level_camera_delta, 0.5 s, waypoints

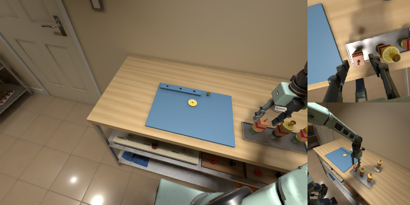R 478 534 337, 0 100 0, 97 0 -26, 62. Base. Camera 659, 0 78 63, 100 0 0

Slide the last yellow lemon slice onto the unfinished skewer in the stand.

R443461538 B500500500
